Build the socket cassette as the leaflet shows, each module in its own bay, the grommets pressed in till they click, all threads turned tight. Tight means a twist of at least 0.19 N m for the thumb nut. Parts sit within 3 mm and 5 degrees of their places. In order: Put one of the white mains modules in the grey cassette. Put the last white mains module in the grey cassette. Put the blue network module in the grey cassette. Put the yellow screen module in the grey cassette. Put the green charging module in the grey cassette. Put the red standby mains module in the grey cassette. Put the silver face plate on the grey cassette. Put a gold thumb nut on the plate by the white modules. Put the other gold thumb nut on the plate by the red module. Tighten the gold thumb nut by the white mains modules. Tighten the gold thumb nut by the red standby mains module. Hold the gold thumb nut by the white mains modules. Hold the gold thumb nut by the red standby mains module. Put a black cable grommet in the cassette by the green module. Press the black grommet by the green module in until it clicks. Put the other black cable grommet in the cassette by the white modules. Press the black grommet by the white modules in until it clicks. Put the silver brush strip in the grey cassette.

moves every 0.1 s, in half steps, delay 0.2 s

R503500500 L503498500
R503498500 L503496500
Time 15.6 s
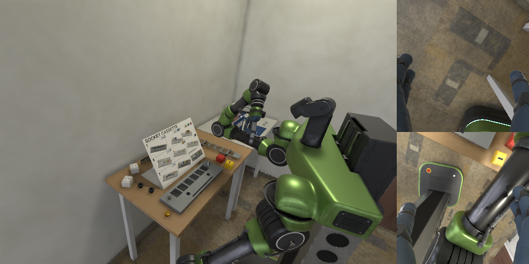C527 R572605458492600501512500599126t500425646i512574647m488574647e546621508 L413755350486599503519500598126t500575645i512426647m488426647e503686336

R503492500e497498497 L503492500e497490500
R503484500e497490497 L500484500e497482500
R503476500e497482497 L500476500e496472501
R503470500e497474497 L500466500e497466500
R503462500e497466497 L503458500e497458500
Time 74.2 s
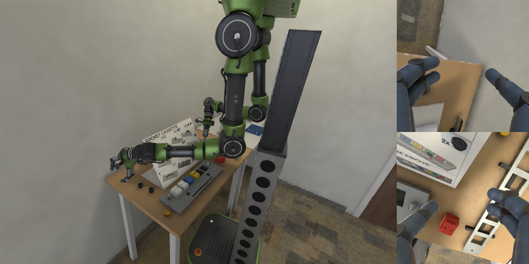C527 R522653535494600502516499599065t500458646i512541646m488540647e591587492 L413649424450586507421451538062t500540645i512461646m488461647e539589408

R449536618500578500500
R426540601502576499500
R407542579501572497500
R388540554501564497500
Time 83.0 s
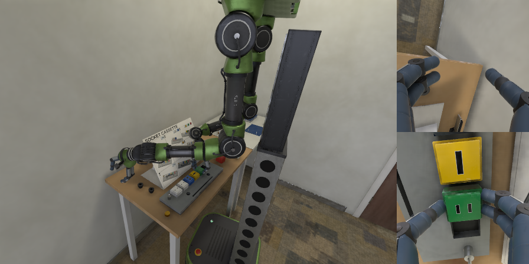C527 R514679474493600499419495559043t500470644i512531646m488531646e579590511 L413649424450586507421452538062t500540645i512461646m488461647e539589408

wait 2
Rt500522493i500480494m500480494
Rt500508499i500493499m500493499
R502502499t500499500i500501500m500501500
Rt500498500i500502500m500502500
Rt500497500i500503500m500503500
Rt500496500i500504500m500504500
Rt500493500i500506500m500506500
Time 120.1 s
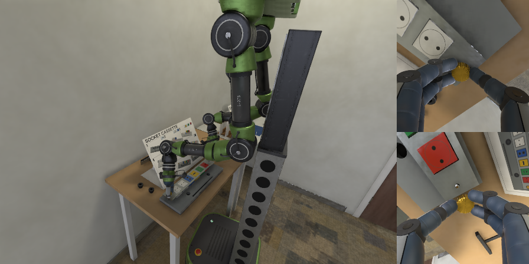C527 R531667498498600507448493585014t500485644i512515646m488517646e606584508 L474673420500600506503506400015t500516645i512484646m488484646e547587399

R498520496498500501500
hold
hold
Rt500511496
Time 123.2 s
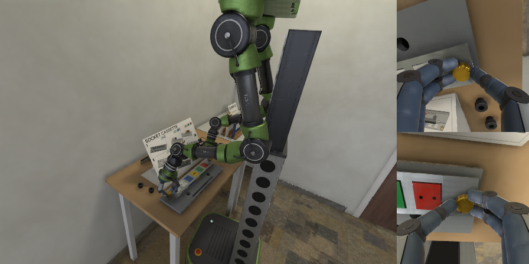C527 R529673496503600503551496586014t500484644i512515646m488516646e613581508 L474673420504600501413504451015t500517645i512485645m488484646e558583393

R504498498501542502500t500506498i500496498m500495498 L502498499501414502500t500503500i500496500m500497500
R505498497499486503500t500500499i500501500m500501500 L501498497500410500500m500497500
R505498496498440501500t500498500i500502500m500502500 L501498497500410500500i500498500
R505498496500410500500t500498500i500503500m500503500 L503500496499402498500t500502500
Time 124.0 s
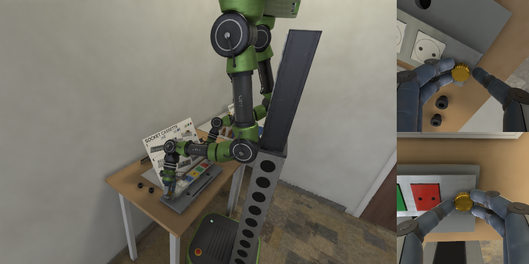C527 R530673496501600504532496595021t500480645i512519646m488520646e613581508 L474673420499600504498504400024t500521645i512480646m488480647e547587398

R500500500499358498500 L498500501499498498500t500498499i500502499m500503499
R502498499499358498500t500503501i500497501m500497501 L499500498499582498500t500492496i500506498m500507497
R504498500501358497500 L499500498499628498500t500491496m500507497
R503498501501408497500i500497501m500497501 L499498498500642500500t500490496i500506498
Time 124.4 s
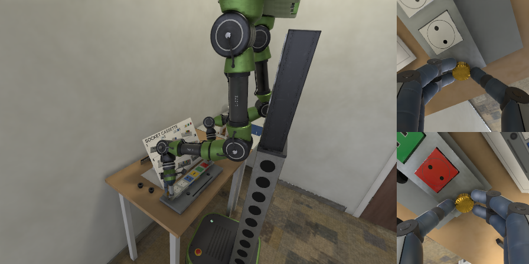C527 R529673496498600503461497592022t500480645i512519646m488520646e605584508 L474673420499600503527503404018t500518645i512483646m488482647e544588401

R502498499501496497500t500502499i500498499m500499499 L500498500500646500500t500489496i500509497m500508497
R499500498501580497500t500509496i500492497m500493497 L500498500501648502500t500487494i500510496m500510496
R497500499500626500500t500511495i500491496m500492497 L501498502501648502500t500485493i500512495m500512495
R500500500500640500500t500508497i500494498m500493498 L502498499499596503500t500492497i500506498m500506498
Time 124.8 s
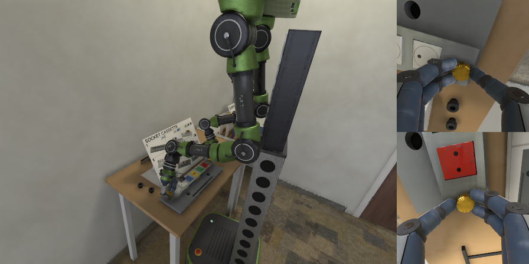C527 R530672496498600502428497570018t500483646i512518647m488518647e598586510 L474673420503600503448504415016t500516644i512484646m488484646e551586396

R500498500500642500500t500511496i500492497m500490497 L504498498499504503500t500500501i500499500m500499500
R500498500500642500500t500514494i500490496m500488496 L504498498499418503500t500502500i500498500m500498500
R501498502500644500500t500515493i500489495m500488495 L504498498501370502500t500503500i500496500m500497500
R501498502501634502500t500516493i500487495m500487495 L504498498501366502500
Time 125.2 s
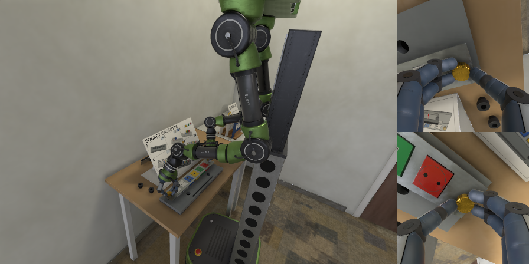C527 R529673496501600503500497600015t500484645i512516646m488517646e607584507 L474673420503600502418503443017t500518645i512483646m488483646e558583393

R503498501501616502500i500488496 L502498499498382501500
R503498501501600502500i500488496m500487495 L502498499497398499500t500501500m500499500
R504498500499574503500t500511496i500492497m500491497 L503498501499408498500t500498501i500503501m500504501
R504498500499520503500t500503499i500498499m500498499 L503498501499412498500m500504501
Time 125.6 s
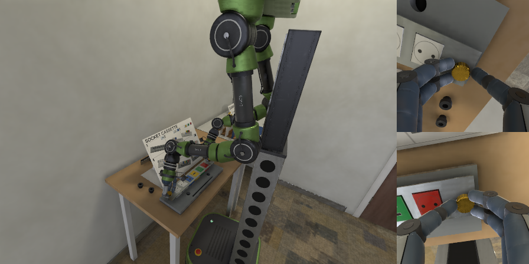C527 R528673496504600502568496573014t500485644i512516646m488517646e616580510 L474673420500600503478503403023t500520644i512480646m488480646e550586396

R505498497501466502500t500499500i500501500m500501500 L503498501500412500500t500497501
R505498497501428502500t500498500i500503500m500503500 L502500499500420500500t500498499i500502499m500502499
R505498496501400502500t500498500i500503500m500504500 L503500496501482497500t500493497i500505498m500505497
R503498496498378501500m500503500 L499500498501556497500t500491496i500506497m500507497
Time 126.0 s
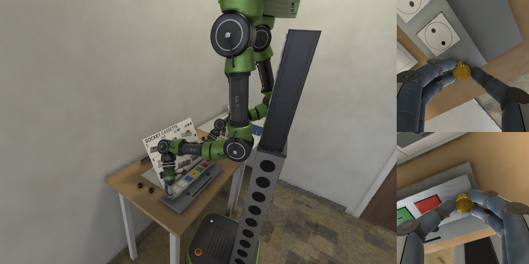C527 R529673496503600502571496571019t500481645i512517646m488518646e617579511 L474673420498600502536503407019t500519646i512483647m488483647e543588401

R501498497498364501500t500500499m500501500 L499500498499616498500t500490496i500507497m500508497
R502498499499360498500 L498498501500640500500t500489496i500509497m500510497
R502500499499358498500 L498498501500646500500t500487495i500510497m500511496
R503500501501358497500t500501501i500498500m500498500 L498498501501648502500t500485494i500511496m500512496
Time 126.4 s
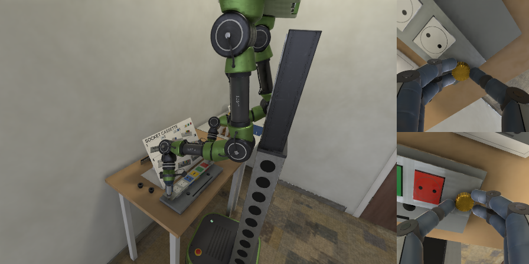C527 R529672496500600503504497600022t500481644i512519646m488520646e610582507 L474673420501600503490503401016t500517644i512484646m488484646e547587398

R503500501499358498500t500502501i500501500m500497500 L500498500501648502500t500484493i500511496m500513495
R504498503501368497500 L500498500501636502500t500487495i500509497m500510497
R501498502501442497500t500502501m500500501 L502498499499560503500t500495499i500503499m500504499
R498498501501532497500t500503499i500496500m500498500 L502498499499468503500t500501500i500499500m500499500
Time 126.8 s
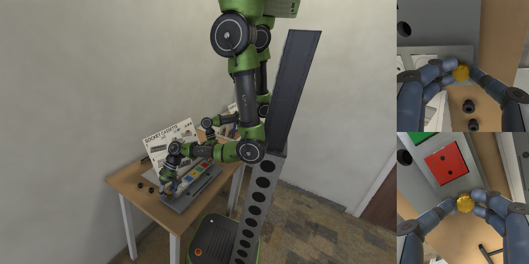C527 R530673496497600502436497577020t500482645i512520646m488519646e602585509 L474673420504600502425504434015t500516644i512485646m488484646e555584394

R497500499502604499500t500509496i500491498m500493498 L504498498499394503500t500502500i500498500m500498500
R497500499500634500500t500511495i500489497m500491497 L504498498499364503500t500503500i500497500m500497500
R497500499500640500500t500509496i500493497m500493497 L504498498498356501500
R498498501500642500500t500509496i500492497m500492497 L502498499500354500500t500502501i500502501
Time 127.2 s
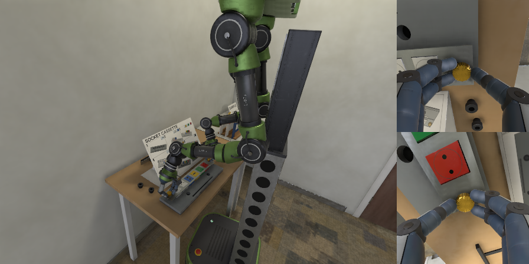C527 R529673496499600503458497591016t500484644i512518646m488517646e603585508 L474673420502600503444503417020t500519645i512483646m488481647e553585394

R498498501500642500500t500511495i500491497m500491497 L502498499499354498500t500495499i500504500m500505499
R498498501501642502500t500513494i500489496m500490496 L503498501499362498500t500488496i500509497m500511497
R501498502501626502500t500515493i500488496m500489496 L502498499499422498500t500482492i500513494m500516494
R501498502501608502500 L499498498499496498500i500512495m500514495
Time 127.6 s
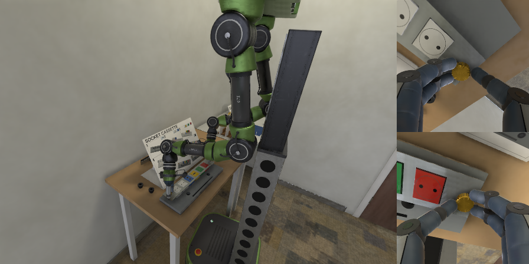C527 R529673496502600503529496596015t500484644i512517646m488517646e610582507 L474673420499600504516504401019t500518645i512484646m488482646e547587399

R503498501501594502500 L497498499499556498500t500485494i500513495m500515495
R503498501502570504500i500489496 L497498499500564500500
R502498499500542504500 L499498498500542500500
L500498500
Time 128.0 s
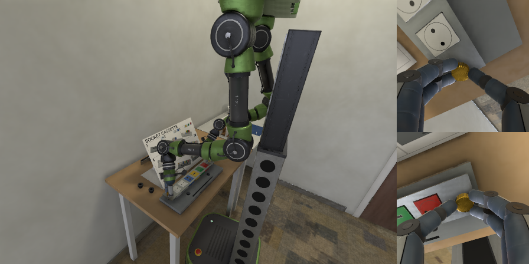C527 R529673496504600501581496559015t500484644i512516646m488516645e617579512 L474673420500600503521503402014t500515643i512485645m488483646e544588401

hold
Lt500488496i500510497m500513496
Rt500514494i500490496m500491496 Lt500490496i500508497m500510496
R504498498502480499500t500507497i500495498m500495498 L499498498500520500500t500488495i500510496m500512495
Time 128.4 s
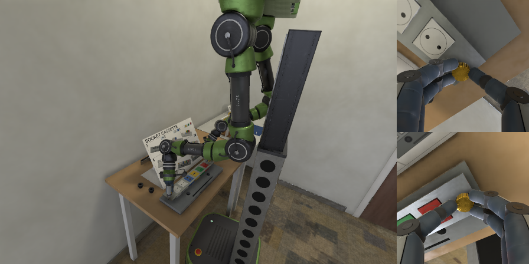C527 R529673496503600500587497549015t500484644i512516646m488516645e619578516 L474673420500600503509503400014t500516644i512485645m488484646e546587400

R504498500503452501500t500499500i500499500m500501500 L497498499500548500500t500486494i500511496m500514495
R504496498503428501500t500498500i500501500m500502500 L497498499501574502500t500487495i500510496m500512495
R504496498501406502500t500498500i500503500m500503500 L497498499501594502500t500490497i500508498m500510497
R503498496501386502500 L496498500501616502500t500488496i500509497m500511496
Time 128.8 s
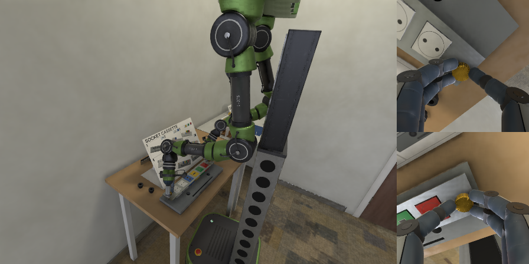C527 R529673496503600502575497565018t500481644i512517646m488517645e618578513 L474673420501600503487503401014t500516644i512485646m488484646e548587398

R501500497500370500500 L496498502500632500500t500490496i500508497m500510496
R499500498500360500500 L496498502500642500500
R500500500499358498500t500501500 L498498501501602502500t500495498i500504498m500506498
R501498502499358498500i500499500 L500498500501512502500t500499500i500501500m500501500
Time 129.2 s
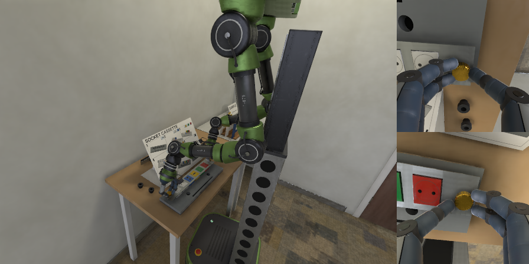C527 R530672496500600504524496597021t500480644i512520646m488519645e614581508 L474673420503600502431504427015t500516644i512485646m488484646e554585394

R504500503499358498500t500502501i500502501m500498501 L502498499501426502500t500501500i500499500m500499500
R502500504501358497500 L502498499499374503500t500502500i500497500m500497500
R501500502501400497500t500498501i500501501m500502501 L502500499498356501500t500503500i500497500m500497500
R498498501501488497500t500502499i500496499m500499499 L502500499498352501500t500502500
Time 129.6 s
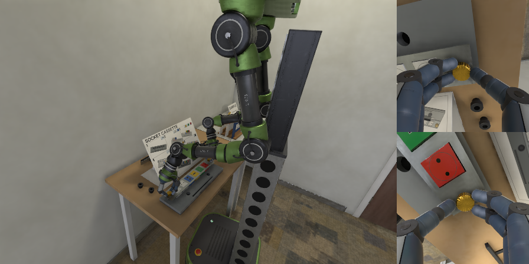C527 R530672496496600502444496583021t500482645i512521646m488519646e604585508 L474673420503600503428504431018t500518645i512484646m488482647e557584394

R497500499501572497500t500509496i500491497m500493497 L504500498499352498500t500499500i500501500m500502500
R499500498501622497500t500516493i500486495m500487495 L504498498499352498500t500491498i500508498m500508498
R499500498500638500500t500513494i500490496m500489496 L505498497498396496500t500484495i500513496m500513496
R500498500500642500500t500510496i500493498m500492498 L502498499496486497500t500483493i500515495m500514495
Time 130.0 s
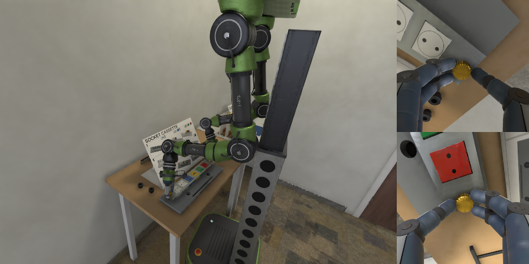C527 R529672496498600502441497580016t500484644i512517645m488517645e600586510 L474673420499600504504504400021t500519645i512482646m488481647e548587398

R500498500501642502500t500511495i500491497m500491497 L500498500499572498500t500484493i500515494
R500498500501642502500t500513494i500490496m500489496 L499498498500624500500t500489496i500512496m500509497
R501498502501634502500 L499498498500632500500
R501498502499616503500t500514495i500489497m500488496 L499498498498618501500
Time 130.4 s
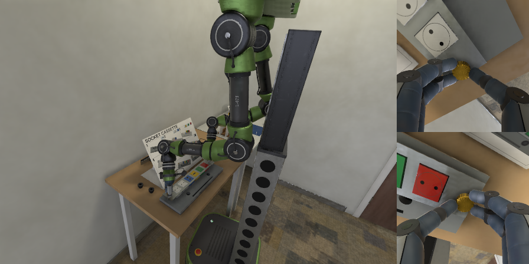C527 R529673496501600504529496596015t500484643i512517645m488517645e612581508 L474673420500600504500504400015t500516644i512484646m488485646e547587399

R504498503501598502500 L500498500498600501500t500487495i500514495m500510497
R503498501501578502500t500511496i500492498m500491497 L500498500498590501500t500485494i500515495m500512496
R502498499501528502500t500504498i500498499m500498499 L500498500501586502500t500484493i500516494m500512495
R504498498501476502500t500500499i500502499m500501500 L500498500501584502500
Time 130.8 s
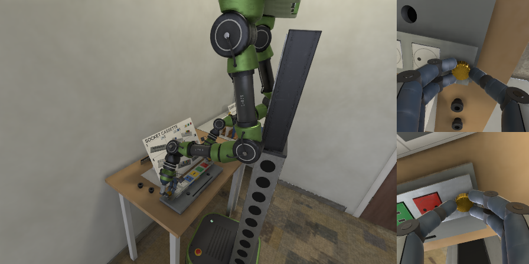C527 R529672496503600503577496564015t500483644i512516645m488515645e617579512 L474673420502600503444503417015t500516644i512483646m488485646e552585395

R504498498501436502500t500499500m500502500 L502498499501584502500t500487495i500513495m500510496
R504498498501408502500i500501500 L501498497501538502500t500494498i500506498m500505499
R503500496498384501500 L503498496501464502500t500501500i500499500m500499500
R501500497498368501500t500502499 L503498496500398500500t500501500i500498500m500498500
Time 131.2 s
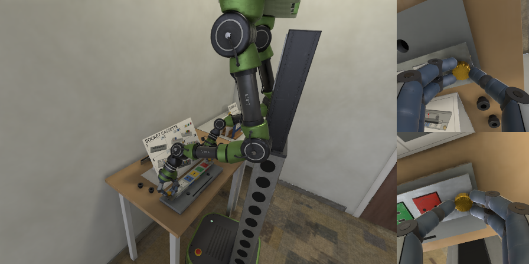C527 R529672496502600503569496573019t500481644i512518645m488517645e618579513 L473673420503600501411503454015t500516644i512484646m488485646e558583394

R501500497497360499500 L503500496500364500500t500503500i500497500m500498500
R500498500499358498500t500502499 L501500497497356499500i500497500m500498500
R501498502499358498500t500499501i500502501m500502501 L502500499497354499500t500502501i500501500
R501498502501358497500t500500502m500502501 L503498501499352498500t500497500i500504499m500503499
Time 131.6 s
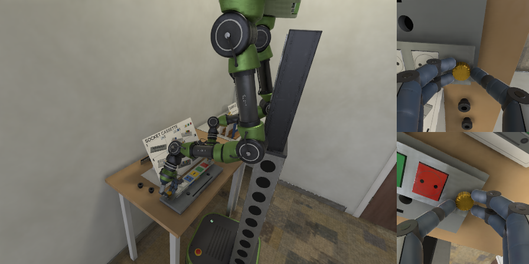C527 R530672496499600504500496600019t500482643i512520646m488518645e611582507 L474673420501600504447504415020t500519645i512482646m488481647e554585394

R501500502501358497500 L504498500499354498500t500490497i500509497m500509497
R501500502501416497500t500498501i500499500 L504498498499412498500t500483493i500514495m500514495
R500500500501506497500t500506498i500492498m500493498 L499498498499506498500t500484493i500513495m500514495
R500500500502586499500t500513494i500487496m500487496 L499498498499588498500i500514495
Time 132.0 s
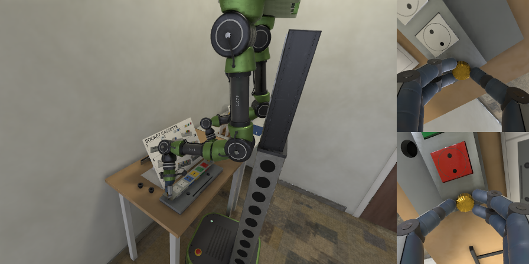C527 R530672496496600501423497563021t500482645i512521647m488520646e599586510 L474673420498600503534504406016t500517644i512484646m488484646e544588401

R502498499502628499500t500515494i500487496m500487496 L499498498499630498500t500485494
R501498497500640500500t500514494m500488496 L499498498500642500500
R500498500500642500500t500515494i500489496m500487496 L500498500498646501500
R500498500500642500500t500516494i500488496 L500498500499646503500
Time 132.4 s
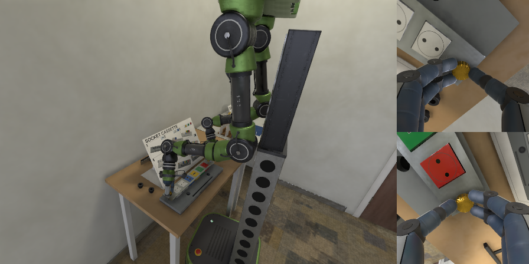C527 R529673496498600503461496592015t500484644i512516645m488516646e603585509 L474673420501600504485504401015t500516644i512484646m488484645e547587399

R501498502501642502500m500486495 L500498500501646502500t500486494
R503498501499632503500t500516493 L500498500501598502500t500493497i500506498m500506498
R503498501499614503500 L501498497499524503500t500501500i500499500m500499500
R503498501501596502500 L501498497499460503500t500502500i500498500m500499500
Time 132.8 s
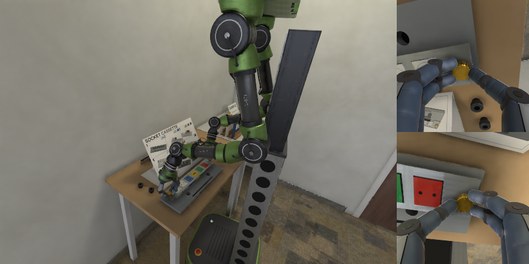C527 R529673496502600504542496591014t500484644i512515646m488516646e612581508 L473673420504600502416504446015t500516644i512484646m488484646e557584394

R502498499501570502500t500511496i500493497m500492497 L501498497501426502500t500502500i500497500m500498500
R504498498501518502500t500503499i500499499m500498499 L501498497501416502500i500498500
R504498498501466502500t500499500i500501500m500501500 L504500498500414500500t500501500
R505498497501430502500t500498500i500502500m500502500 L504500498500412500500
